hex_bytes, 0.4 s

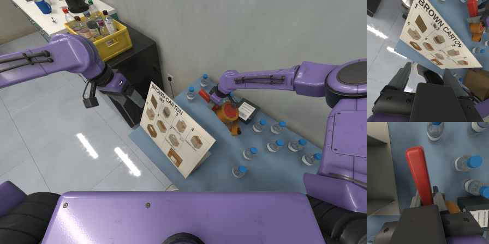R 155 608 457, -17 97 15, 63 -1 78, 26. L -189 400 315, 30 95 7, 91 -26 -33, 80. Base. Head 0 60. Camera 756, 0 87 50, 100 0 0

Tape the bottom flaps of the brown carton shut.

888A3A3C87B2B82992DFE9A9A0C8FC7FD87CA31262800800800800800
